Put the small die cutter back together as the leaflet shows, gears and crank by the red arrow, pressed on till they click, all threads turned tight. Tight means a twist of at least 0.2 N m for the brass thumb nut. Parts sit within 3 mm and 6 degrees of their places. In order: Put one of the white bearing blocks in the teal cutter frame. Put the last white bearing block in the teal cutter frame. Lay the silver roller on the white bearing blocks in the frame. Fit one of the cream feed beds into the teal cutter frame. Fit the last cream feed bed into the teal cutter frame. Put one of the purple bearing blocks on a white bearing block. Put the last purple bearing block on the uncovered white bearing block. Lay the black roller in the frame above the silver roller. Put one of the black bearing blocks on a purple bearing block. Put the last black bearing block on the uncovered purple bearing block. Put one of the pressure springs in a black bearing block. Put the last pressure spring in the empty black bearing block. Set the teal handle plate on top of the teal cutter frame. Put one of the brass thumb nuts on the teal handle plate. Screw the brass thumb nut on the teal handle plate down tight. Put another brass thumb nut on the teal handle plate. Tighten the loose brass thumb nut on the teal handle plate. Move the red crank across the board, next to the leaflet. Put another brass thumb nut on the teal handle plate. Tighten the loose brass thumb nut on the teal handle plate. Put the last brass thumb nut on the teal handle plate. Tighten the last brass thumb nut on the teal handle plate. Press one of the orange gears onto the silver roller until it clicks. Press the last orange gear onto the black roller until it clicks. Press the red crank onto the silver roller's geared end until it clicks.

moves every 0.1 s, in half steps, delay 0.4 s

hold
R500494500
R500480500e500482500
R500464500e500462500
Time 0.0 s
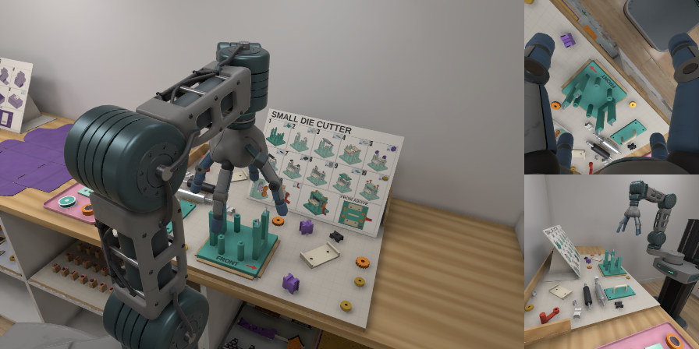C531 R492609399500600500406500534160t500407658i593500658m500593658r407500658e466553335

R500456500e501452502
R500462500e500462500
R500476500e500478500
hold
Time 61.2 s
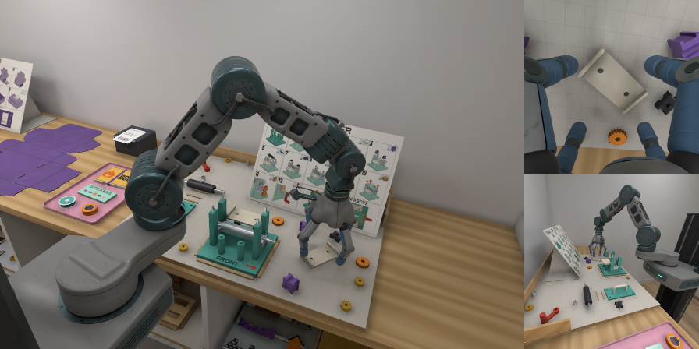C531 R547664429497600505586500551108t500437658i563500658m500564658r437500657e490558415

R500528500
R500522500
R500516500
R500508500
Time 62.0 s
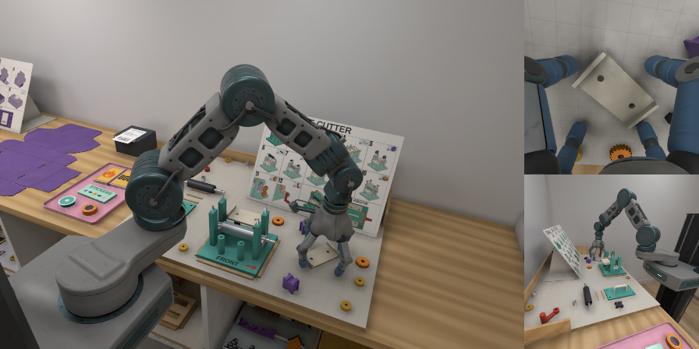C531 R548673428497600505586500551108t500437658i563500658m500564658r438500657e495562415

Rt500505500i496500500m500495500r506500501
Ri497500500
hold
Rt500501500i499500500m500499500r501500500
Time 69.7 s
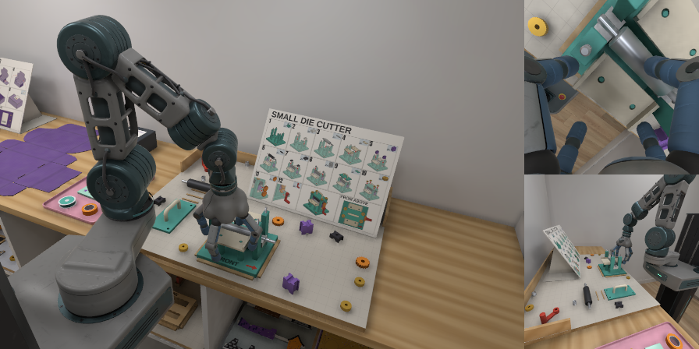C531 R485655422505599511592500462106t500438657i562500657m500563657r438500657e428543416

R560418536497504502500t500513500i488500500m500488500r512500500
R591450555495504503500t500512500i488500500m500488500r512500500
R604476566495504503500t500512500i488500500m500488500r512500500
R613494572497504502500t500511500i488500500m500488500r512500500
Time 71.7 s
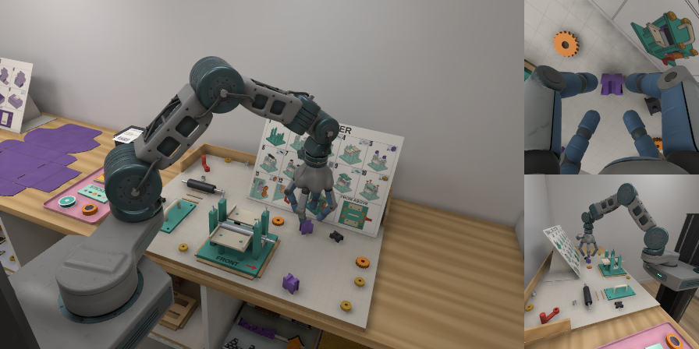C531 R539659456500600500587500452051t500465657i535500657m500535657r465500658e479563432

R500536500t500503499i495500498m500495498r506500498e505520507
R500530500t500503500i497500500m500497500r503500500e503516505
R500524500t500502499i496500499m500496499r504500499
R502520499t500501501i500500501m500500501r500500501
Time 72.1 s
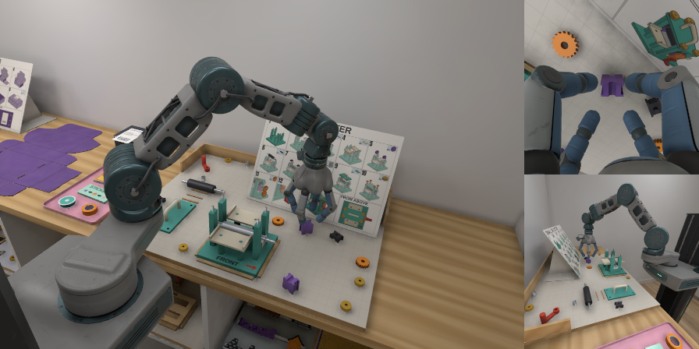C531 R539661456500600500587500452051t500465657i535500657m500535658r465500658e479563432

R502512499t500502499i497500499m500497499r504500499
Rt500499501i502500501m500501501r499500501
R500500500t500500501i501500500
Rt500503501i497500501m500497501r503500501
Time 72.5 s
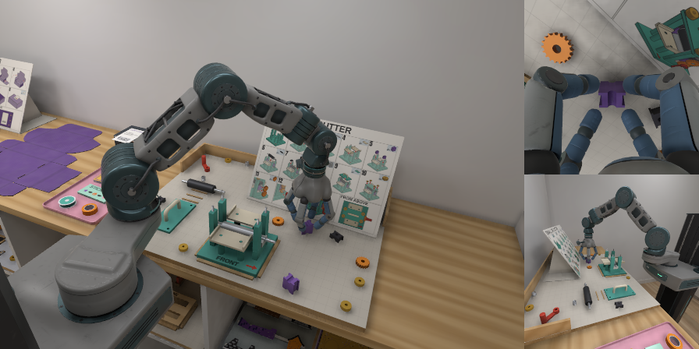C531 R539668456500600500587500452045t500468657i531500657m500531657r469500657e481567433

Rt500505500m500495500r505500500
Rt500506500m500495500r506500500
Rt500506500i495500500m500495500r505500500
Rt500501500i499500500m500499500r501500500
Rt500503498i495500498m500494498r506500497
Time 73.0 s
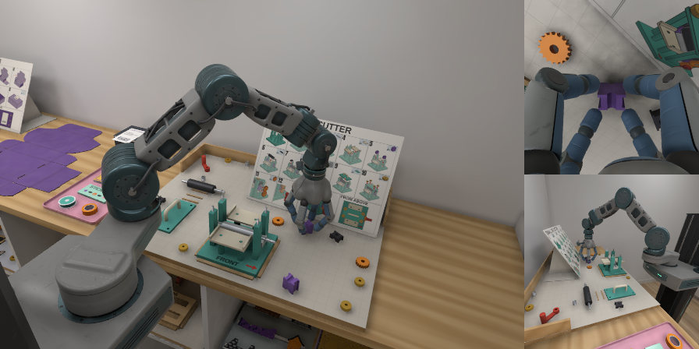C531 R539669456500600500587500452045t500468658i532500657m500531658r469500658e481567433

Rt500506496i490500496m500490495r511500495
Rt500507497m500489495r511500495
Ri490500496
R500492500m500491496
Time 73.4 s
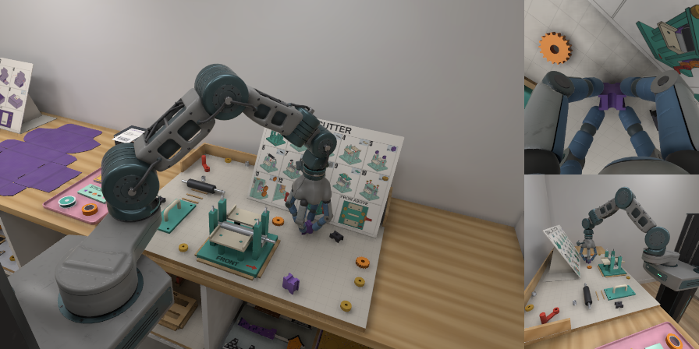C531 R539668456500600500588500452035t500473658i528500658m500527658r474500658e481567433

R500482500
R500468500
R500460500
R500460500
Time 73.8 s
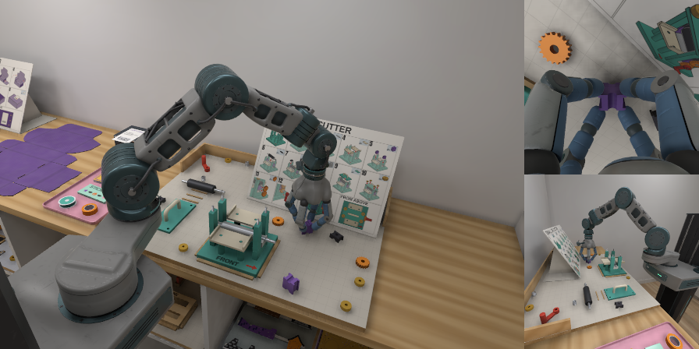C531 R539668456500600500587500452032t500474657i527500657m500525657r475500657e481567433

R500470500
R500482500
hold
hold
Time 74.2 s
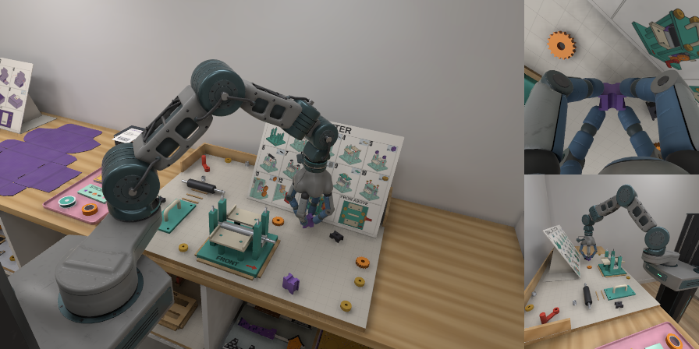C531 R539662456500600500587500452032t500474657i527500657m500525657r475500657e479565433

hold
R495478493500492500500
R489454488500480500500
R482422478500468500500
R473402470500458500500
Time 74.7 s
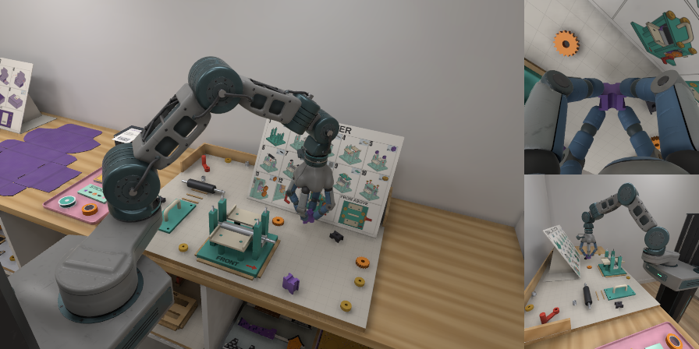C531 R539659456500600500588500452032t500474657i527500657m500525657r475500657e478563432

R463396455500450500500
R453406440501446502500
R439438425500444503500
R427468415500446503500
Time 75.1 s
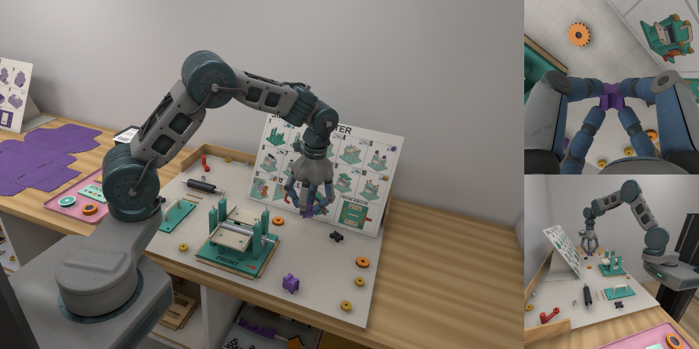C531 R537650453500600500593500463032t500474657i527500657m500525657r475500657e474559430

R411488424498448501500
R402498442498450501500
R416514469498462501500
R441526490498474504500
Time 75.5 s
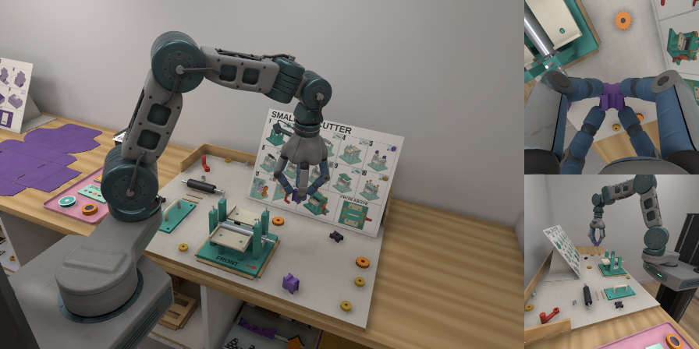C531 R528631441501600501600499500032t500474657i527500657m500525657r475500657e460549422

R470530499
R488526501498496501500
R497516500
hold
